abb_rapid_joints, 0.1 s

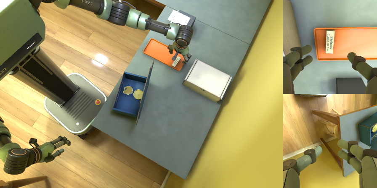R joints -1 11 123 38 -109 -74, 409 -170 193, 12 42 -90, -6 91 42, 30, tips 0 -24 145, 12 23 147, -12 23 147. L joints 29 36 54 27 -87 -14, 512 565 93, -1 7 -100, -99 -11 0, 69, tips 0 43 145, 12 -43 147, -12 -42 147. Torso joints 827. Base. Camera 708 29 1198, -18 21 -96, 76 65 -1
T_ROB_R: MoveAbsJ [-0.7,10.7,123.5,37.9,-109.2,-73.7], vmax, fine, tool0;
T_ROB_R: g_MoveTo 30.1;
T_ROB_R: Set_thumb [0.0,-24.0,145.3];
T_ROB_R: Set_index [11.5,22.9,146.7];
T_ROB_R: Set_middle [-11.5,23.4,146.7];
T_ROB_L: MoveAbsJ [28.6,35.9,54.3,27.2,-87.3,-13.6], vmax, fine, tool0;
T_ROB_L: g_MoveTo 68.8;
T_ROB_L: Set_thumb [0.0,43.4,145.4];
T_ROB_L: Set_index [11.5,-42.8,146.9];
T_ROB_L: Set_middle [-11.5,-42.3,146.8];
Set_torso [827.1];
Set_base [0.0,0.0,0.0];

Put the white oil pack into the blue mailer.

T_ROB_R: g_MoveTo 29.6;
T_ROB_R: Set_thumb [0.0,-24.2,145.0];
T_ROB_R: Set_index [11.5,22.8,146.8];
T_ROB_L: MoveAbsJ [28.7,35.6,53.1,26.9,-86.3,-14.0], vmax, fine, tool0;
T_ROB_L: g_MoveTo 65.7;
T_ROB_L: Set_thumb [0.0,39.5,145.4];
T_ROB_L: Set_index [11.5,-38.7,146.9];
T_ROB_L: Set_middle [-11.5,-38.4,146.8];
